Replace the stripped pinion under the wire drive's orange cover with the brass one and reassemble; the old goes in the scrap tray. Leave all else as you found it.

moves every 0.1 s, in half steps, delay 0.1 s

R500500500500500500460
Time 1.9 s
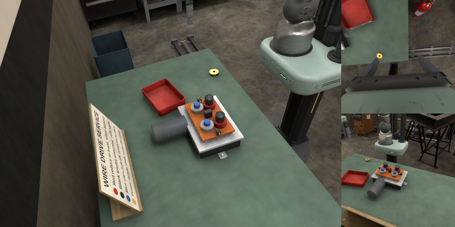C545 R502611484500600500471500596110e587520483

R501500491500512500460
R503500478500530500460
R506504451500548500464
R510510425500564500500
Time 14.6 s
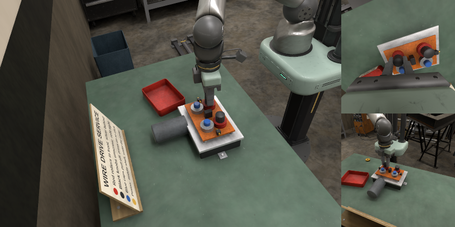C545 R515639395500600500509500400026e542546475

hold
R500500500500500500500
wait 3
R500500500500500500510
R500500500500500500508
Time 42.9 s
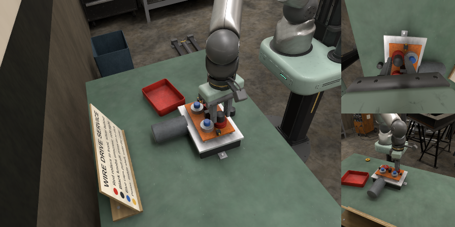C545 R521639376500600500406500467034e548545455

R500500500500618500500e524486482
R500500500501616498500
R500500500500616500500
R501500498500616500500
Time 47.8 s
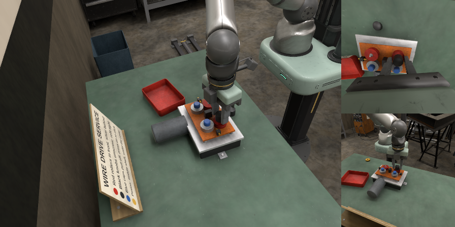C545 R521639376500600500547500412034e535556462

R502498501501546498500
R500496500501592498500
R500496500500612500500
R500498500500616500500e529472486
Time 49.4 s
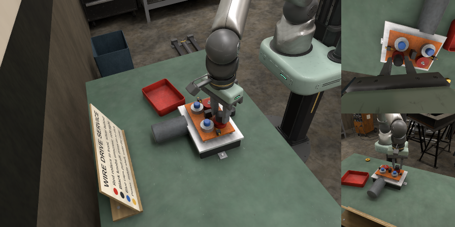C545 R521638376500600500452500588034e558540449

R501500498500616500500
R500500500500616500500
R499500502500616500500
R500500500500618500500
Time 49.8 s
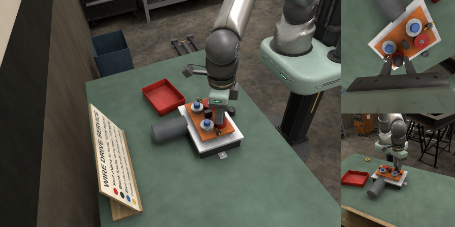C545 R521639376500600500538500593034e564538444

R500500500500618500500
R500500500500612500466
R500500500500572500500
R500500500500526500500
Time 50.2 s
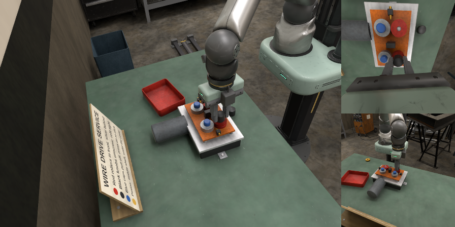C545 R521639376500600500594500534026e569538440

hold
R500500500500494500500
R500500500500454500500e485500512
R500500500500410500500
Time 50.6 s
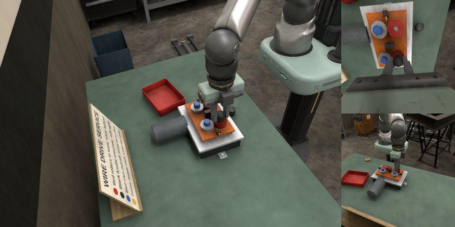C545 R521639376500600500594500535026e570538439

R500500500500390500500
R500500500500386500500
R500500500500384500500
R500500500500386500500
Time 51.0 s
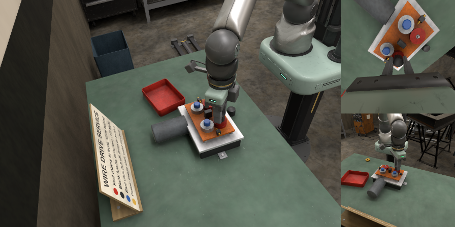C545 R521639376500600500538500593026e565538443

R500498500500386500500
R500498500500384500500e470508523
R500498500500384500500
R500498500498384499500
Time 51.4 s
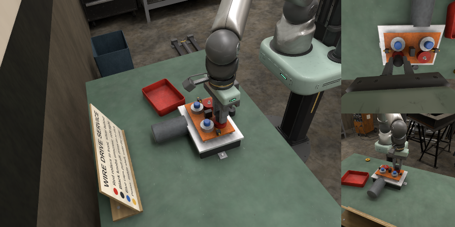C545 R521639376500600500453500588026e559539447

R500498500500386500500
R502498501500386500500
R500498500500386500500
R500498500501384498500e467518521
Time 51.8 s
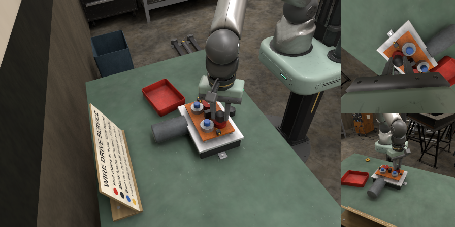C545 R521639376500600500402500521026e554542452

R500498500501384498500
R500496500500386500500
R500496500500386500500
R500496500500384500500e467526521
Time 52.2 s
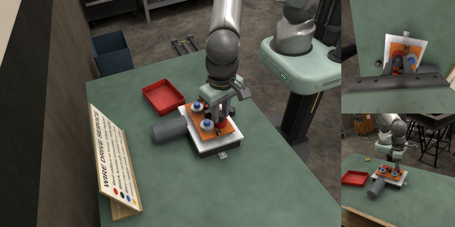C545 R521638376500600500421500438026e547545456

R500496500500384500500
R500496500500386500500
R500496500500386500500
R500496500500384500500
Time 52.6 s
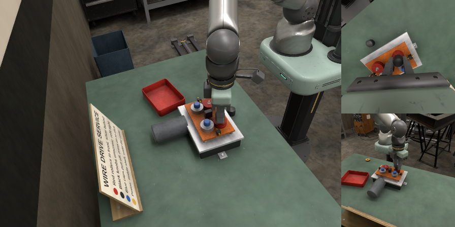C545 R521638376500600500497500400026e540551460

R500496500500384500500e468534515
R500496500500390500500
R500502500501430498500
R502500501500474500500
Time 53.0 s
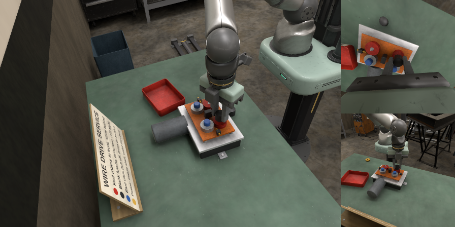C545 R521638376500600500571500429026e534558463

R502500501500496500500
hold
hold
R500492500
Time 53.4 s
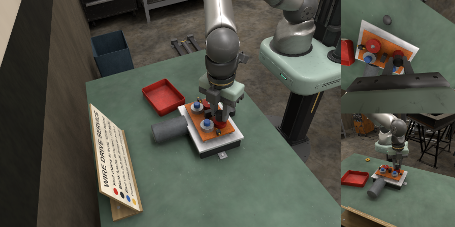C545 R521638376500600500574500433026e533559464

R500480500500504500500
R504478498500530500500
R508480496500564500500
R512486493500586500500
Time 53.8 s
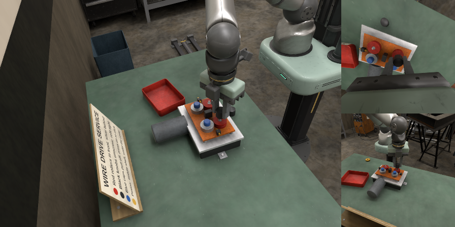C545 R522634376500600500562500422026e534556463

R514492493500594500500e526472486
R518498491500598500500e527476482
R521502490500600500500e531474480
R525504488500600500500
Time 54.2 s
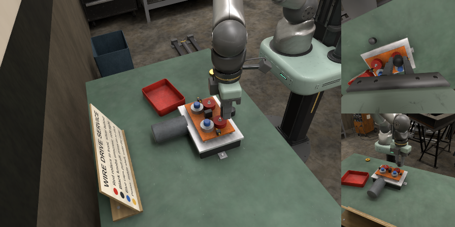C545 R525633374500600500495500400026e541550460

R526506486500600500500
R529512486500600500500
R531514487500602500500
R529516486500602500500
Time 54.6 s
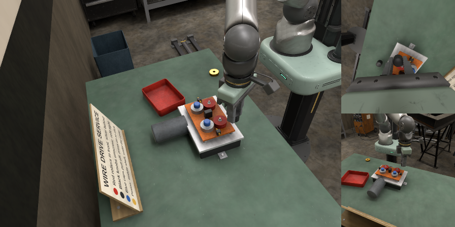C545 R531635371500600500427500432026e549545455

R529520486501600498500
R529524486501600498500e526494472
R528526487500602500500e526494472
R525528488500602500500e529494471
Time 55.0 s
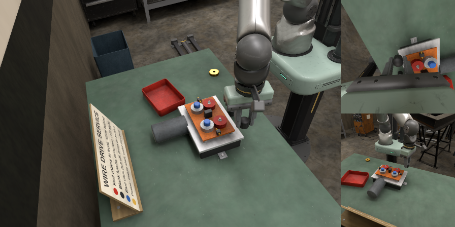C545 R537640368500600500400500502026e556542448

R525530488500602500500e527498470
R521532490500602500500
R517534492500602500500
R512536493500592500500
